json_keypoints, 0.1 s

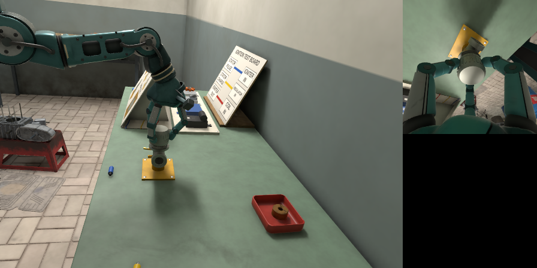R 546 91 913, -11 1 -99, -99 3 11, 47, tips 0 -30 152, 30 17 152, -26 15 151. Base. Camera 465 -606 1234, 25 88 -41, 97 -23 10
{"arm": {"points": [558.6, 89.6, 1032.8, 578.8, 90.0, 909.9, 512.7, 92.1, 917.0], "thumb": [0.0, -30.5, 151.8], "index": [29.5, 17.1, 151.5], "middle": [-26.1, 15.0, 151.1]}, "base": [0.0, 0.0, 0.000]}

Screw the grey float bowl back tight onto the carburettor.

{"arm": {"points": [558.3, 91.1, 1027.7, 571.1, 91.8, 905.6, 519.9, 93.4, 911.1], "thumb": [0.0, -2.6, 138.5], "index": [-4.8, -2.6, 131.9], "middle": [6.9, -3.9, 131.1]}}
